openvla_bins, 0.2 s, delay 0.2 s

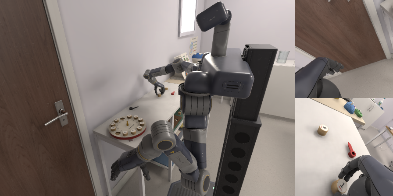R 116 -43 1515, 4 91 42, 95 -16 26, 29, tips 15 22 124, 24 66 126, 6 68 126, -10 40 66, -21 39 59. L -56 283 584, 3 91 42, 97 7 -22, 96, tips 15 12 123, 21 -106 124, 4 -106 125, -13 -107 122, -28 -104 102. Base. Camera 1430, -4 -91 -42

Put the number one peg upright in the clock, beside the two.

123 113 114 128 118 123 29 129 143 125 127 126 126 127 121 126 128 129 126 128 128 127 128 128 128 128 128 128 255 128 128 128 128 128 128 128 128 128 128 128 128 128 128 128 128 128 128
